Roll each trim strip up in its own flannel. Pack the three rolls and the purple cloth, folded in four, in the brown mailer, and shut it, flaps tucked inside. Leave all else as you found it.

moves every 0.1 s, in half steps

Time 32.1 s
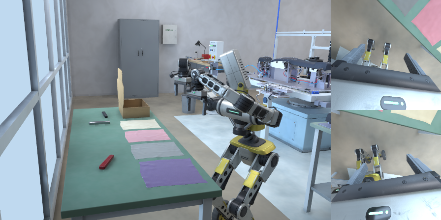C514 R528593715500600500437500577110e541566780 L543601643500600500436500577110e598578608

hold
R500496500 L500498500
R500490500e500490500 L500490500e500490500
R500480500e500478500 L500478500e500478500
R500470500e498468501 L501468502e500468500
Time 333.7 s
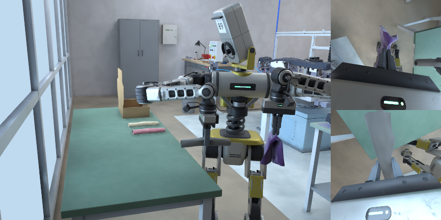C514 R542604532500600500495500600029e478559564 L603586510500600500402500519002e672547526

hold
B500500501
B500500502
B500500505
B499500508
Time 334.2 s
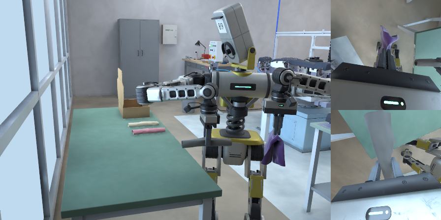C514 R543604531500600500494500600029e479559563 L605586510500600500402500518002e673547527

B499500510
B499500512
B499500514
B499500515
B499500516
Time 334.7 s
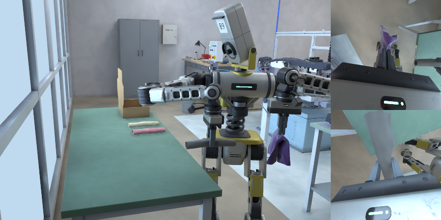C514 R547604529500600500490500599029e481559558 L610586511500600500401500513002e677547531

B499500516
B499499517
B499499517
B499500516
B499501514
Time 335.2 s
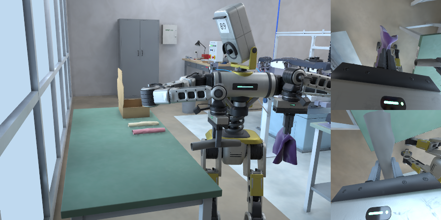C514 R552604527500600500483500599029e485559551 L616586513500600500400500507002e682547537

L500500500 B499500513
B499500512
B499500510
B499500507
B500500504
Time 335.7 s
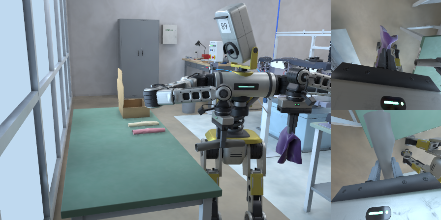C514 R556604526500600500479500598029e488559548 L620586515500600500400500503002e685547541

hold
B500500503
B499500506
B499500510
B499500513
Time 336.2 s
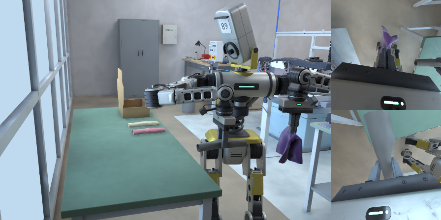C514 R558604525500600500478500597029e489559546 L622586515500600500400500501002e687547543

B499500515
B499500514
B499500512
B499500509
B500500505
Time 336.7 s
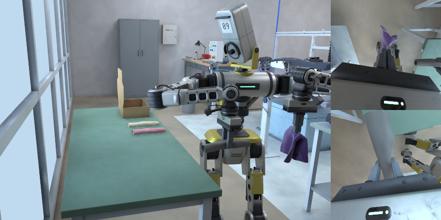C514 R562604524500600500473500596029e493559541 L627586517500600500400500496002e690547548

hold
B499500500
B496500500
B495500500
B494500500
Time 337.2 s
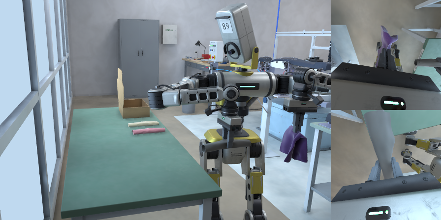C514 R562604525500600500473500596029e493559542 L627586519500600500400500496002e690547550

B493500500
B491500500
B491500500
B490500500
B490500500
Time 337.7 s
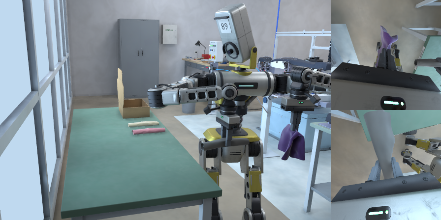C514 R562604530500600500473500596029e492559547 L627586523500600500400500496002e690547554

B490500500
B490500500
B490500500
B491500500
B492500500
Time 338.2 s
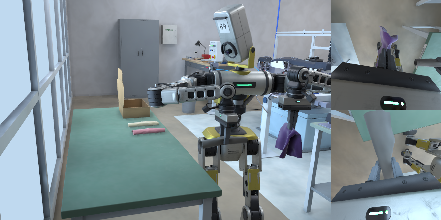C514 R561604535500600500473500596029e492559552 L626586529500600500400500496002e689547560

B493500500
B494500500
B495500500
B496500500
hold
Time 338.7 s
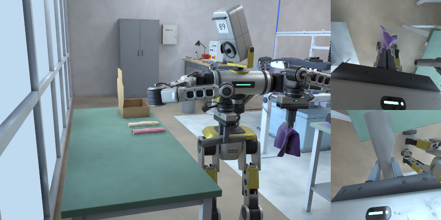C514 R561604538500600500473500596029e491559555 L626586532500600500400500496002e689547563

hold
B499500500
B497500500
B495500500
B493500500
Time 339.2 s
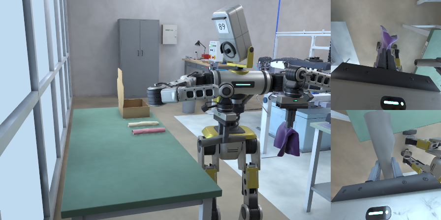C514 R561604540500600500473500596029e491559557 L625586533500600500400500496002e689547564

B492500500
B492500500
B491500500
B490500500
B490500500
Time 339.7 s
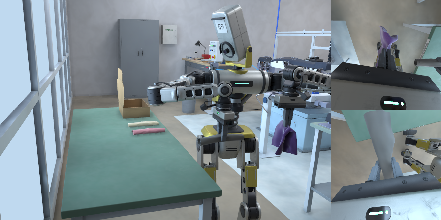C514 R560604544500600500473500596029e491559561 L625586537500600500400500496002e688547569

B490500500
B490500500
B490500500
B491500500
B493500500
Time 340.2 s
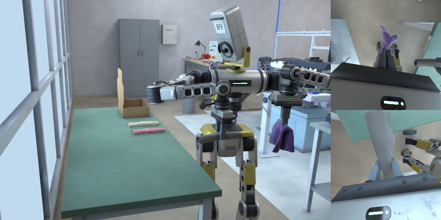C514 R560604550500600500473500596029e490559567 L624586543500600500400500496002e688547574

B494500500
B495500500
B497500500
B498500500
hold
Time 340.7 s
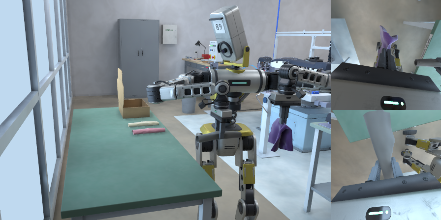C514 R559604552500600500473500596029e490559569 L624586545500600500400500496002e687547576

B498500500
B497500500
B495500500
B494500500
B492500499
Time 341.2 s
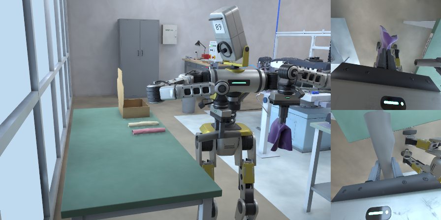C514 R559604554500600500473500596029e490559571 L624586547500600500400500496002e687547578

B491500499
B491500500
B490500501
B490500500
B490500500
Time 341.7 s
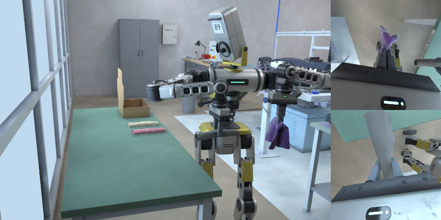C514 R559604559500600500473500596029e489559576 L623586552500600500400500496002e686547583

B490500500
B491500500
B492500500
B493500500
B493500500
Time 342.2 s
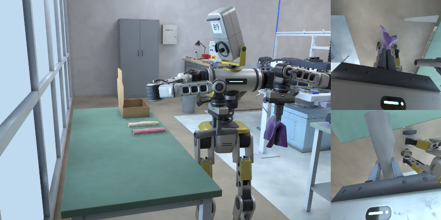C514 R558604564500600500473500596029e488559581 L623586557500600500400500496002e686547588

B495500500
B497500500
hold
B499500500
B498500500
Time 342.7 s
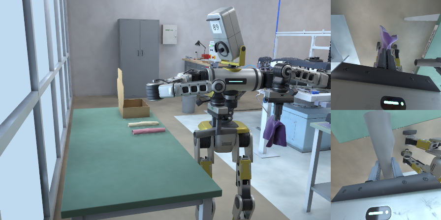C514 R558604565500600500473500596029e488559582 L623586558500600500400500496002e686547590

B496500500
B495500500
B494500500
B492500500
B491500500
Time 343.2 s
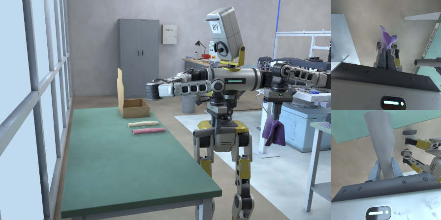C514 R557604568500600500473500596029e488559585 L622586561500600500400500496002e685547592

B490500500
B490500500
B490500500
B490500500
B490500500
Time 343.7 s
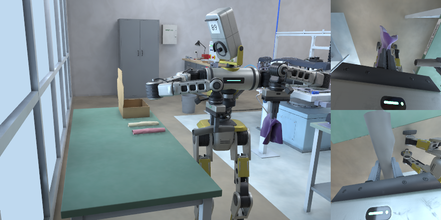C514 R557604573500600500473500596029e487559591 L622586567500600500400500496002e685547598

B491500500
B492500500
B493500500
B494500500
B495500500
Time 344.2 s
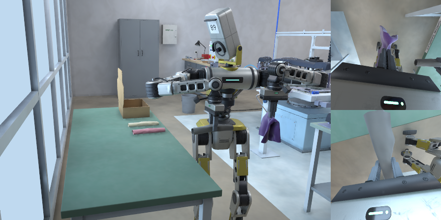C514 R556604578500600500473500596029e487559595 L621586571500600500400500496002e684547602

hold
B499500500
B499500500
B498500500
B496500500
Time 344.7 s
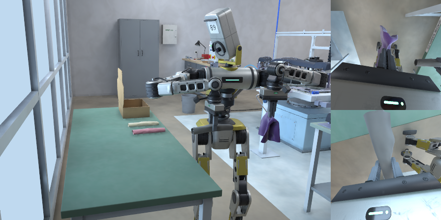C514 R556604579500600500473500596029e487559596 L621586572500600500400500496002e684547603

B495500500
B493500500
B492500500
B491500500
B491500500
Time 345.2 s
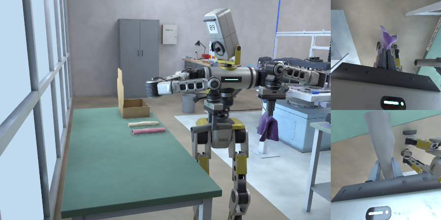C514 R556604583500600500473500596029e486559600 L621586576500600500400500496002e684547607

B490500500
B490500500
B490500500
B490500500
B491500500
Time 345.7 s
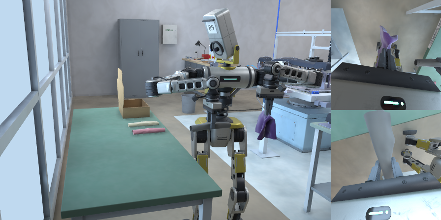C514 R555604588500600500473500596029e486559605 L620586581500600500400500496002e683547612

B492500500
B493500500
B494500500
B495500500
hold
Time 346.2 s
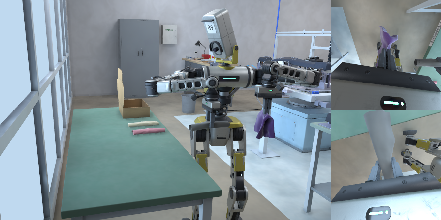C514 R555604592500600500473500596029e485559609 L620586585500600500400500496002e683547616

hold
B499500500
B497500500
B496500500
B495500500
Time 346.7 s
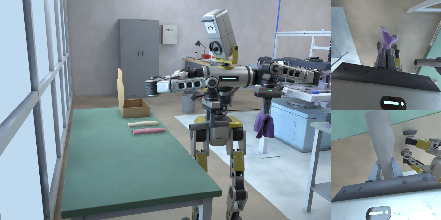C514 R555604593500600500473500596029e485559610 L620586586500600500400500496002e683547617

B493500500
B492500500
B491500499
B490500499
B490500500
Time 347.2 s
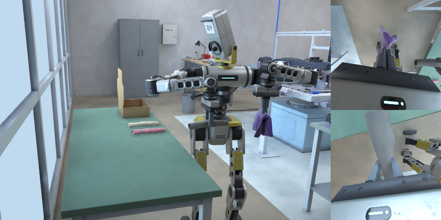C514 R554604597500600500473500596029e485559614 L619586590500600500400500496002e682547621

B490500501
B490500500
B490500500
B491500500
B492500500
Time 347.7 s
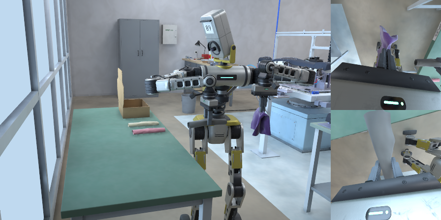C514 R554604603500600500473500596029e484559620 L618586596500600500400500496002e682547627

B493500500
B494500500
B496500500
B498500500
hold
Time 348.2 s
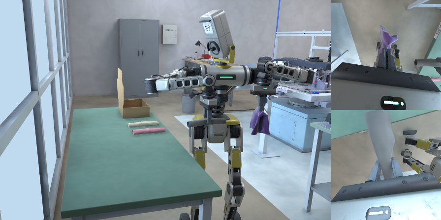C514 R553604605500600500473500596029e484559622 L618586598500600500400500496002e681547629

B499500500
B497500500
B496500500
B495500500
B493500500
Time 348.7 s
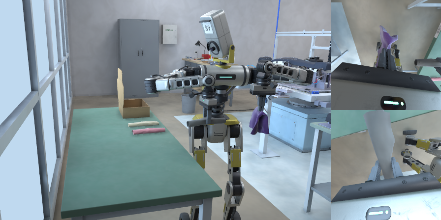C514 R553604607500600500473500596029e484559624 L618586600500600500400500496002e681547631

B491500500
B491500500
B491500500
B490500500
B489500500
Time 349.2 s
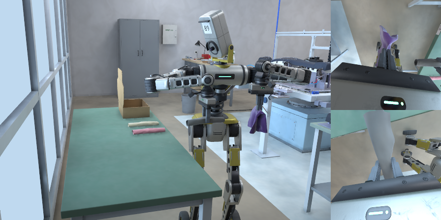C514 R553604612500600500473500596029e483559629 L617586605500600500400500496002e681547636

B490500500
B491500500
B491500500
B492500500
B493500500
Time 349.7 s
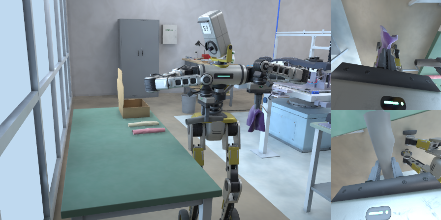C514 R552604617500600500473500596029e483559634 L617586610500600500400500496002e680547641

B494500500
B496500500
B498500500
hold
B499500500
B497500500
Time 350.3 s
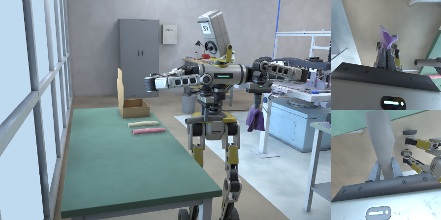C514 R552604619500600500473500596029e482559636 L617586612500600500400500496002e680547643

B495500500
B494500500
B493500500
B492500500
B491500500
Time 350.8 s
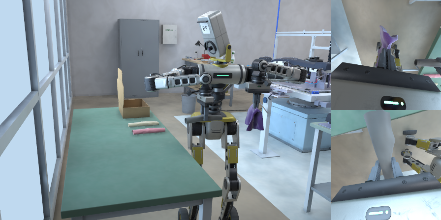C514 R552604622500600500473500596029e482559639 L616586615500600500400500496002e680547646

B490500500
B490500500
B490500500
B490500500
B490500500
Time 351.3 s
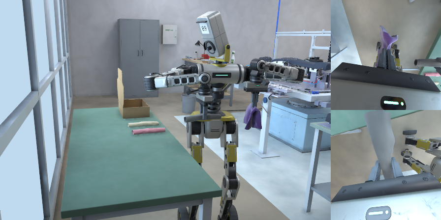C514 R551604627500600500473500596029e481559645 L616586621500600500400500496002e679547652

B491500500
B492500500
B494500500
B495500500
B496500500
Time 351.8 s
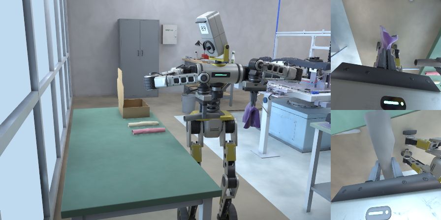C514 R551604631500600500473500596029e481559648 L615586625500600500400500496002e679547656

hold
hold
B499500500
hold
B498500499
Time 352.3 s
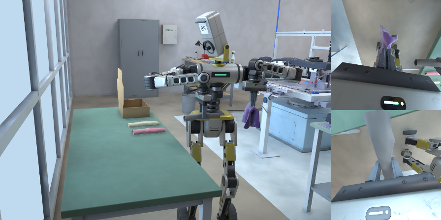C514 R550604632500600500473500596029e481559649 L615586625500600500400500496002e678547656

hold
B497500500
B497500501
B496500500
B496500500
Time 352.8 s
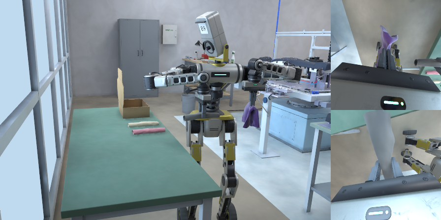C514 R550604634500600500473500596029e481559651 L615586627500600500400500496002e678547658

B495500500
B494500500
B494500500
B494500500
B493500500
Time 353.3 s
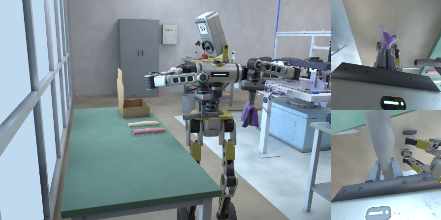C514 R550604637500600500473500596029e480559654 L615586630500600500400500496002e678547661

B492500500
B492500500
B491500500
B491500500
B491500500
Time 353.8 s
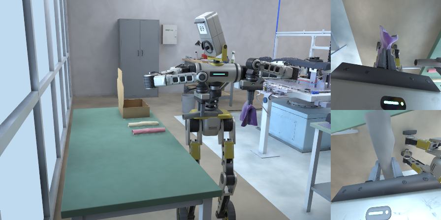C514 R549604641500600500473500596029e480559658 L614586634500600500400500496002e677547665

B490500500
B489500500
B489500500
B489500500
B488500500
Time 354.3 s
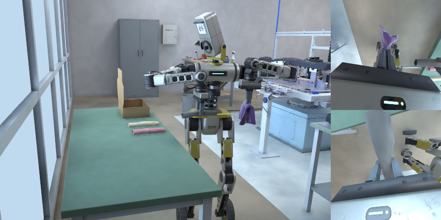C514 R549604647500600500473500596029e479559664 L614586640500600500400500496002e677547671

B487500500
B487500500
B487500500
B487500500
B486500500
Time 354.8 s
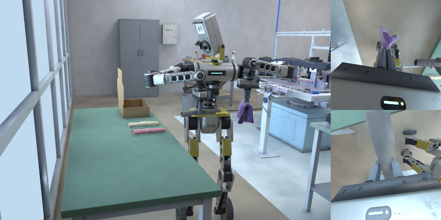C514 R548604654500600500473500596029e479559671 L613586647500600500400500496002e676547678

B486500500
B485500500
B485500500
B485500500
B485500500
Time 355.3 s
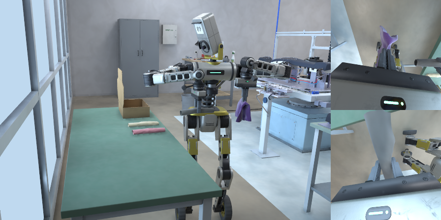C514 R547604662500600500473500596029e478559679 L612586655500600500400500496002e675547686

B484500500
B484500500
B484500500
B483500500
B483500499
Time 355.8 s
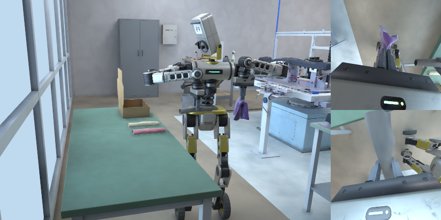C514 R546604671500600500473500596029e477559688 L611586664500600500400500496002e674547695

B483500499
B483500500
B483500501
B483500500
B482500500
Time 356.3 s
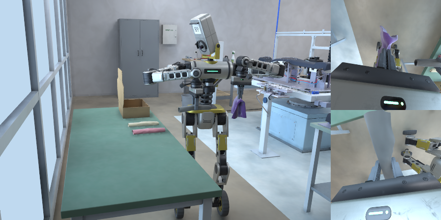C514 R545604680500600500473500596029e476559697 L610586673500600500400500496002e673547704

B482500500
B482500500
B482500500
B482500500
B482500500
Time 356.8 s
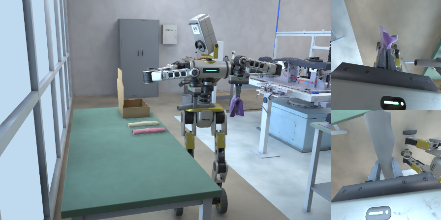C514 R544604690500600500473500596029e475559707 L609586683500600500400500496002e672547714

B482500500
B482500500
B482500500
B482500500
B482500500
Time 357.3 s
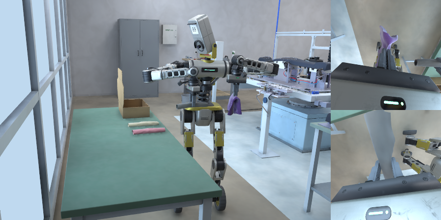C514 R543604699500600500473500596029e474559717 L608586692500600500400500496002e671547724

B483500500
B483500500
B482500500
B482500500
B483500499
